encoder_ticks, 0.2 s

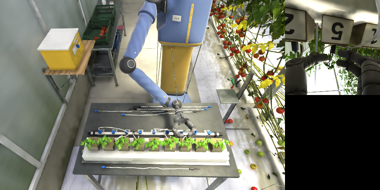R joints 69 16 -129 85 67 -52 -30, 929 76 966, 97 25 -2, -25 97 -6, 22, tips 0 -23 158, 15 22 160, -15 22 160. Torso joints 856. Base. Camera 1507 -84 2056, -63 -13 -77, -15 99 -4
2838,2232,579,3021,2809,1456,1706,22,0,-23,158,15,22,160,-15,22,160,856,0,0,2048

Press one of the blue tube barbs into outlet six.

2810,2257,618,3048,2828,1485,1646,22,0,-23,158,15,22,161,-15,21,160,856,0,0,2048
